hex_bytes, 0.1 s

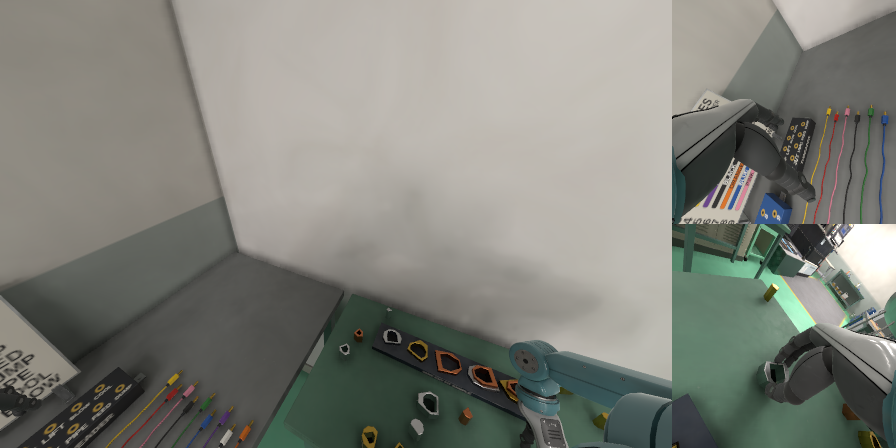R 408 660 152, 0 100 0, -12 0 -99, 34, tips 15 20 124, 24 67 125, 7 73 125. L -471 432 113, 0 100 0, 42 0 -91, 96, tips 15 12 123, 21 -106 124, 4 -106 125. Base. Head -25 30. Camera 689, 0 50 87, 100 0 0

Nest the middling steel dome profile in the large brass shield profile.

8007F47C2800800800CC4800800800800800800800800800800800800800800800000800800800800800800800800800800800800800800
